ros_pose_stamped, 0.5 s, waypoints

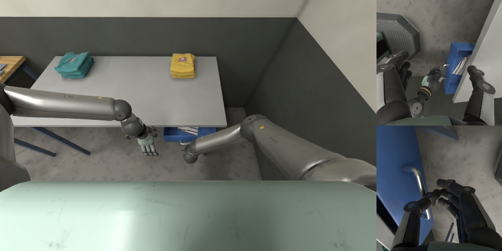R 448 -14 693, 50 -1 -87, -87 1 -50, 0, tips 0 -5 143, 23 4 145, 0 9 147, -23 3 146. L 409 188 900, 14 -11 -98, 99 0 14, 120, tips 0 70 145, 23 -68 146, 0 -68 147, -23 -68 147. Base. Head 0 60. Camera 121 2 1584, 50 0 -87, 0 -100 0
right_pose: {position: {x: 0.4484, y: -0.0139, z: 0.6931}, orientation: {x: -0.679, y: 0.687, z: -0.186, w: 0.180}}
right_gripper: {position: 0.0000}
right_thumb: {thumb_x: 0.0000, thumb_y: -0.0051, thumb_z: 0.1435}
right_index: {index_x: 0.0230, index_y: 0.0043, index_z: 0.1454}
right_middle: {middle_x: 0.0000, middle_y: 0.0089, middle_z: 0.1474}
right_ring: {ring_x: -0.0230, ring_y: 0.0031, ring_z: 0.1459}
left_pose: {position: {x: 0.4094, y: 0.1883, z: 0.9005}, orientation: {x: 0.707, y: 0.702, z: 0.011, w: 0.088}}
left_gripper: {position: 0.1203}
left_thumb: {thumb_x: 0.0000, thumb_y: 0.0698, thumb_z: 0.1448}
left_index: {index_x: 0.0230, index_y: -0.0678, index_z: 0.1463}
left_middle: {middle_x: 0.0000, middle_y: -0.0682, middle_z: 0.1466}
left_ring: {ring_x: -0.0230, ring_y: -0.0679, ring_z: 0.1466}
base: {forward: 0.0000, left: 0.0000, turn_left: 0.000}
head: {pan: 0.001, tilt: 1.050}

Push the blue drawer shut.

right_pose: {position: {x: 0.4765, y: -0.0156, z: 0.6925}, orientation: {x: -0.678, y: 0.688, z: -0.187, w: 0.180}}
right_gripper: {position: 0.0002}
right_thumb: {thumb_x: 0.0000, thumb_y: -0.0058, thumb_z: 0.1437}
right_index: {index_x: 0.0230, index_y: 0.0047, index_z: 0.1455}
right_middle: {middle_x: 0.0000, middle_y: 0.0054, middle_z: 0.1460}
right_ring: {ring_x: -0.0230, ring_y: 0.0035, ring_z: 0.1458}
left_pose: {position: {x: 0.4098, y: 0.1882, z: 0.9004}, orientation: {x: 0.707, y: 0.702, z: 0.012, w: 0.087}}
left_gripper: {position: 0.1196}
left_thumb: {thumb_x: 0.0000, thumb_y: 0.0690, thumb_z: 0.1449}
left_index: {index_x: 0.0230, index_y: -0.0669, index_z: 0.1464}
left_middle: {middle_x: 0.0000, middle_y: -0.0679, middle_z: 0.1467}
left_ring: {ring_x: -0.0230, ring_y: -0.0670, ring_z: 0.1467}
base: {forward: -0.0001, left: 0.0000, turn_left: 0.000}
head: {pan: 0.002, tilt: 1.047}
